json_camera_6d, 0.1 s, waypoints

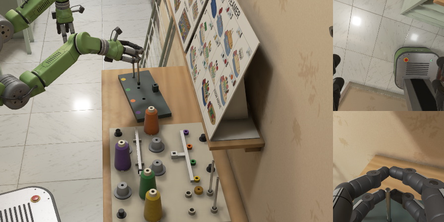R -110 -228 1853, 81 7 59, 47 54 -70, 0, tips 18 -5 146, 18 8 146, -18 9 146, -18 -11 146. L -438 -319 2060, -2 79 61, 38 57 -73, 126, tips 18 74 147, 18 -74 147, -18 -74 147, -18 74 147. Base. Camera 1144, 1 -79 -61
{"right": {"position": [-0.110, -0.228, 1.853], "rotation": [0.366, -0.837, -0.407, 0.466, 0.543, -0.698], "gripper": 0.000, "thumb": [0.018, -0.005, 0.146], "index": [0.018, 0.008, 0.146], "middle": [-0.018, 0.009, 0.146], "ring": [-0.018, -0.011, 0.146]}, "left": {"position": [-0.438, -0.319, 2.060], "rotation": [0.925, -0.222, 0.309, 0.380, 0.571, -0.727], "gripper": 0.126, "thumb": [0.018, 0.074, 0.147], "index": [0.018, -0.074, 0.147], "middle": [-0.018, -0.074, 0.147], "ring": [-0.018, 0.074, 0.147]}, "base": [0.000, 0.000, 0.000]}

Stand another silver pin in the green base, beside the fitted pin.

{"right": {"position": [-0.110, -0.225, 1.855], "rotation": [0.365, -0.837, -0.407, 0.468, 0.543, -0.697], "gripper": 0.000, "thumb": [0.018, -0.002, 0.145], "index": [0.018, 0.005, 0.145], "middle": [-0.018, 0.004, 0.144], "ring": [-0.018, -0.007, 0.145]}, "left": {"position": [-0.437, -0.319, 2.059], "rotation": [0.925, -0.223, 0.309, 0.380, 0.571, -0.727], "gripper": 0.126, "thumb": [0.018, 0.074, 0.147], "index": [0.018, -0.074, 0.147], "middle": [-0.018, -0.074, 0.147], "ring": [-0.018, 0.074, 0.147]}, "base": [0.000, 0.000, 0.001]}
